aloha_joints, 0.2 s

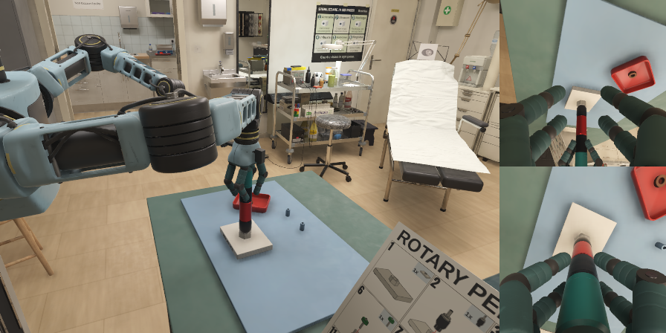R joints 101 31 -103 84 -80 84 -150, 529 -130 1025, 0 0 -100, 93 38 0, 23, tips 19 -20 131, 19 19 131, -19 19 131, -19 -19 131. L joints 121 49 -127 113 -61 44 62, 469 100 1034, 13 -48 -87, 97 26 0, 36, tips 19 26 131, 19 -26 131, -19 -26 131, -19 26 131. Torso joints 741. Base. Camera 221 -753 1407, 41 81 -41, 89 -45 2
[2.119, 0.854, -2.221, 1.970, -1.073, 0.760, 1.082, 0.32, 0.019, 0.026, 0.131, 0.019, -0.026, 0.131, -0.019, -0.026, 0.131, -0.019, 0.026, 0.131, 1.769, 0.535, -1.792, 1.468, -1.393, 1.467, -2.623, 0.20, 0.019, -0.020, 0.131, 0.019, 0.019, 0.131, -0.019, 0.019, 0.131, -0.019, -0.019, 0.131, 0.741, 0.000, 0.000, 0.000]

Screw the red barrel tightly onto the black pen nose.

[2.119, 0.854, -2.221, 1.969, -1.073, 0.760, 1.082, 0.32, 0.019, 0.026, 0.131, 0.019, -0.026, 0.131, -0.019, -0.026, 0.131, -0.019, 0.026, 0.131, 1.768, 0.534, -1.792, 1.465, -1.393, 1.469, -2.629, 0.19, 0.019, -0.018, 0.131, 0.019, 0.017, 0.131, -0.019, 0.017, 0.131, -0.019, -0.017, 0.131, 0.741, 0.000, 0.000, 0.000]
